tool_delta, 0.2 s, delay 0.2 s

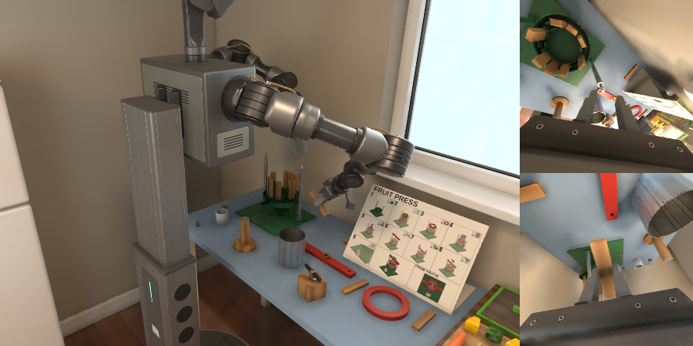R 236 705 1360, -43 77 47, -74 -1 -67, 23. L 177 577 1573, 22 95 -23, 87 -30 -38, 34. Base. Camera 1667, 0 40 92, 100 -1 0

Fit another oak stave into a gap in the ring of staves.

R421460487500468499478 L428549498477495544500
